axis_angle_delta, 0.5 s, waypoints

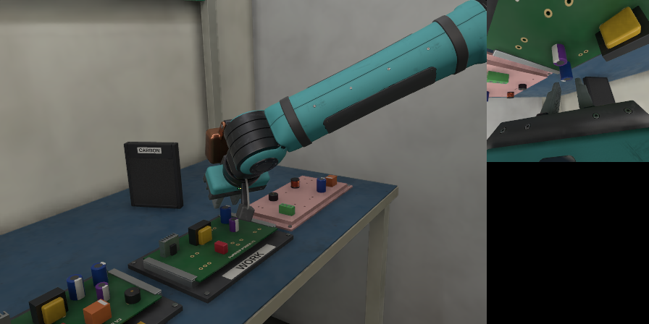R 767 55 72, 50 -52 -69, 71 70 -1, 28. Camera 420 795 391, 36 -89 -28, -93 -37 -4

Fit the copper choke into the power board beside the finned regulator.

position: -3.4 -9.1 4.4; rotation: 0.02 0.00 1.00 20.4
